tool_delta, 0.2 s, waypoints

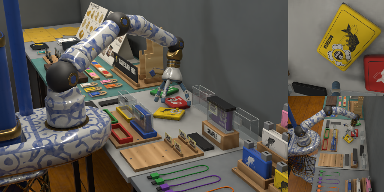R 84 712 1810, -14 92 -35, 34 38 86, 142, tips 0 -88 143, 76 44 143, -76 44 144. Base. Camera 780, -1 35 94, 100 4 0

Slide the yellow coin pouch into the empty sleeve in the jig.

R501505513500500500500t500500500i500500500m500500500 B500500500
